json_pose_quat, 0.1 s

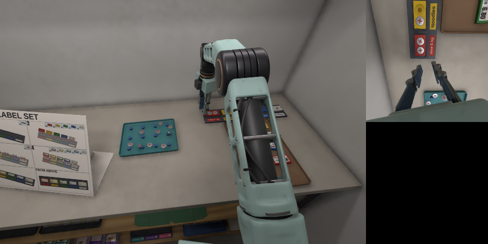R 669 111 81, 0 0 -100, -88 -48 -1, 32. Base. Camera 1 143 638, 71 7 -70, 10 -99 0
{"arm": {"position": [0.669, 0.111, 0.081], "rotation": [0.003, -0.860, 0.511, 0.000], "gripper": 0.032}, "base": [0.000, 0.000, 0.000]}

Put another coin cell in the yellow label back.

{"arm": {"position": [0.647, 0.162, 0.082], "rotation": [0.003, -0.894, 0.448, 0.000]}}
